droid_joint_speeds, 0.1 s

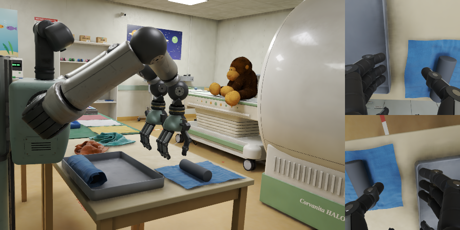R joints 132 24 -121 105 -69 34 -23, 508 -127 927, -1 0 -100, -98 -18 1, 64, tips 0 -44 145, 23 37 146, 0 38 147, -23 36 146. L joints 128 11 -112 102 -69 35 10, 478 13 927, -1 0 -100, 98 17 -1, 64, tips 0 44 145, 23 -38 147, 0 -37 146, -23 -39 147. Torso joints 572. Base. Camera 109 -1158 1233, 34 93 -15, 94 -34 5

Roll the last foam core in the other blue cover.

[-0.13, -0.02, -0.14, -0.21, 0.05, -0.07, -0.26, 0.63, 0.000, 0.024, 0.000, 0.000, -0.037, 0.000, 0.000, -0.032, 0.000, 0.000, -0.036, 0.000, -0.16, -0.22, -0.10, -0.36, 0.03, 0.01, -0.07, 0.63, 0.000, -0.024, 0.000, 0.000, 0.032, 0.000, 0.000, 0.033, 0.000, 0.000, 0.040, 0.000, 0.001, 0.000, 0.000, 0.00]
